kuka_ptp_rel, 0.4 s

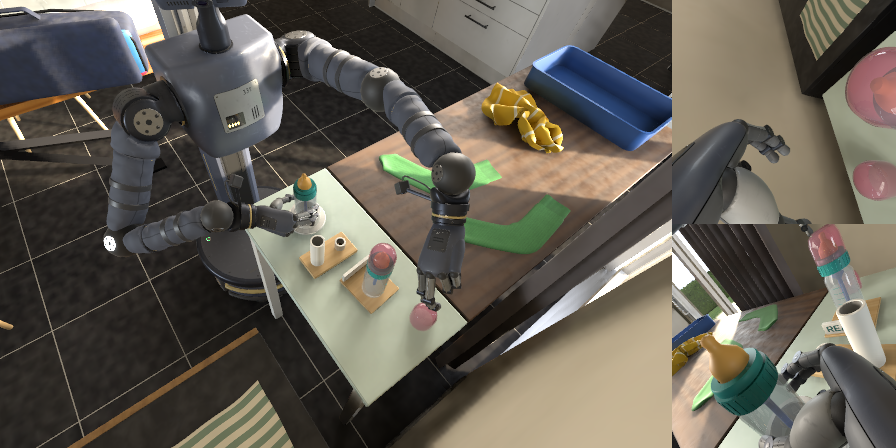R joints 16 37 -28 132 65 -49 60, 398 -1 77, -24 90 -37, 97 26 -1, 52, tips 15 13 124, 24 80 126, 6 79 125, -10 43 56, -22 41 51. L joints 103 4 -100 28 118 -54 -63, 791 50 191, 46 15 -87, -30 95 1, 69, tips 15 -5 125, 24 -89 126, 6 -89 125, -10 -40 66, -22 -39 60. Torso joints 552. Base. Camera 868 -313 825, -41 38 -83, 62 78 5

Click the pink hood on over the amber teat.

R: PTP_REL {A1 0.00, A2 0.04, A3 0.03, A4 -0.02, A5 0.08, A6 0.03, A7 -0.03}
R: GRIP(36.3)
L: PTP_REL {A1 -4.14, A2 1.77, A3 -4.53, A4 4.87, A5 0.73, A6 7.58, A7 1.68}
L: GRIP(69.0)
